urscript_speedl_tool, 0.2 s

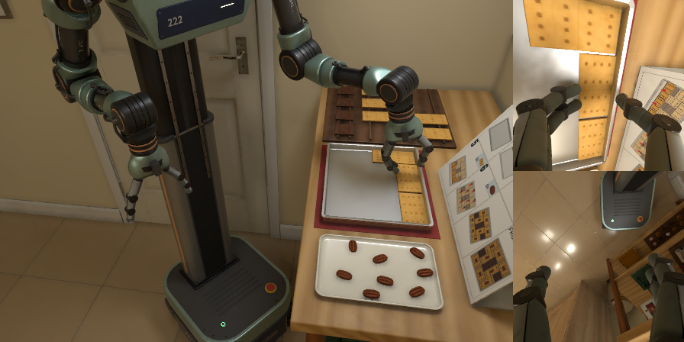R -268 631 700, 0 100 0, 77 0 64, 126, tips 0 -75 146, 12 74 147, -12 74 147. L 357 675 845, 25 97 -4, 96 -25 -14, 46, tips 0 32 145, 12 -31 146, -12 -31 146. Base. Camera 728, -4 62 78, 100 6 0

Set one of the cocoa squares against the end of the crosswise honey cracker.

speedl(in_tool([0.000, 0.000, 0.000, 0.00, 0.00, 0.00]), a=5) # right
rq_move(0) # right
set_thumb([0.000, 0.000, 0.000]) # right
set_index([0.000, 0.000, 0.000]) # right
set_middle([0.000, 0.000, 0.000]) # right
speedl(in_tool([0.056, 0.030, -0.037, 0.41, 0.09, -0.56]), a=5) # left
rq_move(161) # left
set_thumb([0.000, 0.000, 0.000]) # left
set_index([0.000, 0.000, 0.000]) # left
set_middle([0.000, 0.000, 0.000]) # left
set_base([0.000, 0.000, 0.00])
